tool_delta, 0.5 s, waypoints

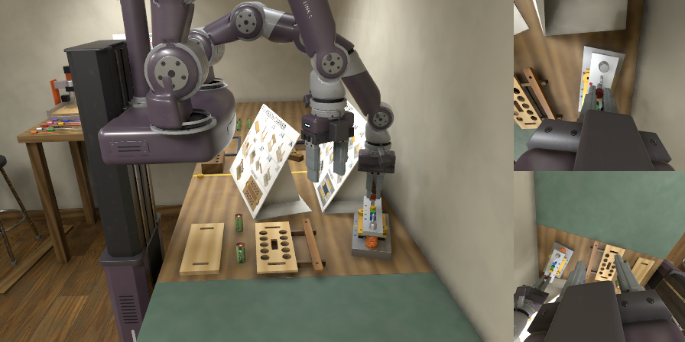R 132 327 767, 0 100 0, -89 0 -46, 55. L 312 508 1025, 0 100 -1, 97 0 -25, 15. Base. Camera 1488, -1 39 92, 100 3 0

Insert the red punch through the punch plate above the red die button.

R500499500500500500500 L499500513499501499493 B500499500
